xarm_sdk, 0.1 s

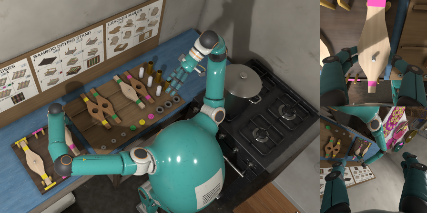R 182 37 636, 0 67 -75, -64 57 51, 126, tips 0 -75 146, 12 74 147, -12 74 147. L 504 420 104, 0 0 -100, 3 -100 0, 64, tips 0 41 145, 12 -40 146, -12 -40 147. Base. Camera -300 628 1600, 36 -42 -83, -61 -78 13
right.set_servo_cartesian([181.6, 37.0, 635.9, 145.6, 25.3, -148.3])
right.set_gripper_position(850)
right.move_thumb(0.0, -74.9, 145.6)
right.move_index(11.5, 73.7, 146.7)
right.move_middle(-11.5, 73.7, 146.7)
left.set_servo_cartesian([504.1, 420.4, 103.6, 179.8, 0.2, 1.7])
left.set_gripper_position(434)
left.move_thumb(0.0, 41.2, 145.3)
left.move_index(11.5, -40.4, 146.4)
left.move_middle(-11.5, -40.3, 146.5)
base.move(0.0, 0.0, 0.0)

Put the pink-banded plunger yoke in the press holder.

right.set_servo_cartesian([181.6, 37.0, 635.8, 145.6, 25.3, -148.3])
right.move_index(11.5, 73.6, 146.8)
right.move_middle(-11.5, 73.6, 146.8)
left.set_servo_cartesian([484.9, 470.7, 109.6, 179.9, 0.3, 1.8])
left.set_gripper_position(337)
left.move_thumb(0.0, 22.3, 142.3)
left.move_index(11.5, -24.8, 144.4)
left.move_middle(-11.5, -24.8, 144.5)
base.move(-0.3, 0.2, 0.0)
